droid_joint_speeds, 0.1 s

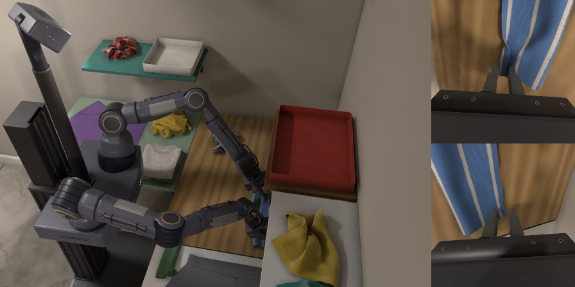R joints 10 93 51 48 -102 49 -46, 728 -48 781, 47 5 -88, 88 9 47, 18. L joints 10 74 17 65 -79 32 -31, 693 179 781, 45 5 -89, -89 -9 -45, 18. Torso joints 564. Base. Camera 681 -927 2154, -13 70 -70, 99 16 -2

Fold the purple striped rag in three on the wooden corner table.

[-0.01, -0.07, -0.04, 0.10, -0.07, 0.00, 0.12, 0.83, 0.00, -0.05, 0.04, -0.01, 0.06, 0.05, -0.08, 0.84, 0.000, 0.000, 0.000, 0.00]
